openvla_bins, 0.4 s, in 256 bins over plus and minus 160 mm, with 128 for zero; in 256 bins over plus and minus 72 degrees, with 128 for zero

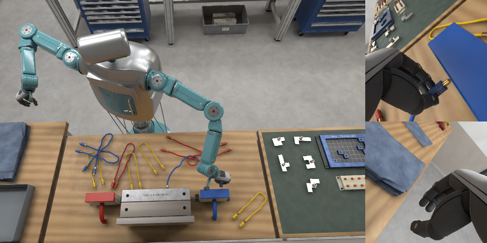R -889 -102 1327, 2 46 89, -100 3 0, 28, tips 15 25 124, 21 69 125, 4 68 125. L 215 339 1256, -2 52 85, -100 5 -5, 9, tips 15 -34 124, 22 -58 125, 6 -56 125. Base. Camera 1354, -2 -46 -89

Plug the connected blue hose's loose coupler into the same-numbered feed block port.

128 128 128 128 128 128 76 128 128 128 128 128 128 128 128 128 127 139 120 128 127 127 0 128 128 128 128 128 128 128 128 128 128 128 128
